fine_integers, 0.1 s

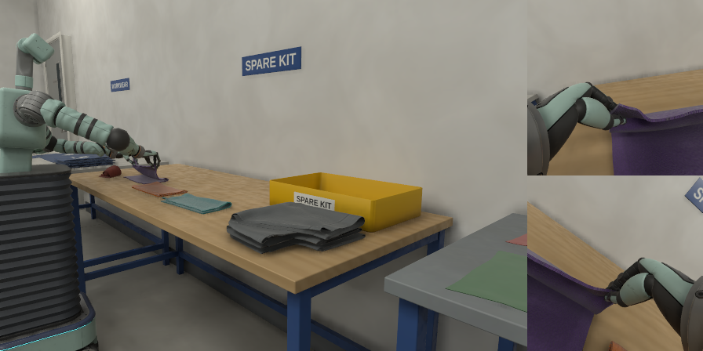R 574 -26 87, 39 24 -89, 91 2 41, 0, tips 11 31 105, 18 37 104, 3 39 106. L 547 218 74, 44 -55 -71, -89 -35 -28, 0, tips 13 -33 105, 19 -42 106, 2 -40 105. Base. Camera -74 -1925 349, 56 81 -16, 82 -57 0
57407,-2589,8684,19925,21495,6825,0,1130,3097,10494,1760,3708,10371,278,3911,10563,54705,21812,7450,21828,-16741,10950,0,1306,-3271,10499,1853,-4227,10558,247,-3956,10474,0,0,0

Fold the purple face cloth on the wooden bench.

57310,-2625,8434,19925,21477,6939,0,1696,6266,8909,1483,2026,9418,464,2878,9935,54603,21764,7287,21815,-16730,11014,0,1636,-6296,8923,1538,-2165,9458,449,-3095,9972,0,-3,-6
